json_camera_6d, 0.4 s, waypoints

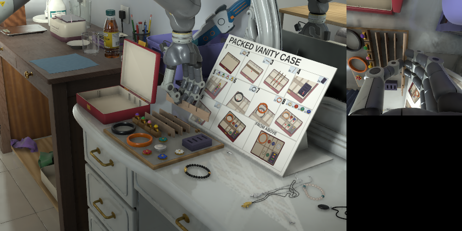R 24 -57 1476, -1 92 39, 82 -21 53, 0, tips 0 -12 175, 30 9 178, 0 10 178, -30 9 178. Camera 613, 2 -92 -39
{"arm": {"position": [0.024, -0.057, 1.476], "rotation": [-0.572, -0.326, 0.752, 0.820, -0.215, 0.531], "gripper": 0.000, "thumb": [0.000, -0.012, 0.175], "index": [0.030, 0.009, 0.178], "middle": [0.000, 0.010, 0.178], "ring": [-0.030, 0.009, 0.178]}}

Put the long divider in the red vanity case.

{"arm": {"position": [0.024, -0.070, 1.471], "rotation": [-0.573, -0.324, 0.753, 0.820, -0.226, 0.526], "gripper": 0.001, "thumb": [0.000, 0.006, 0.166], "index": [0.030, 0.000, 0.174], "middle": [0.000, 0.002, 0.174], "ring": [-0.030, 0.001, 0.174]}}
